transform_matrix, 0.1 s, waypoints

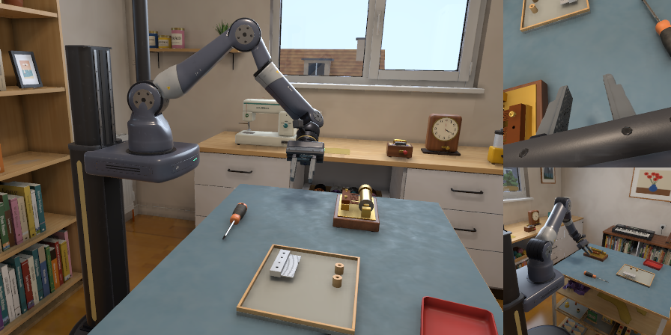R 573 -15 111, 7 -78 -62, -100 -8 -1, 40. Base. Camera 779 -1085 422, -31 92 -26, 95 32 2
matrix: 0.048 -0.996 0.070 0.573 -0.620 -0.085 -0.780 -0.015 0.783 -0.006 -0.622 0.111; gripper: 0.040
base: 0.000 0.000 0.000

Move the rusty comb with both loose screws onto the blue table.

matrix: 0.034 -0.997 0.062 0.641 -0.636 -0.070 -0.769 0.016 0.771 -0.013 -0.637 0.118
base: 0.000 0.000 0.001
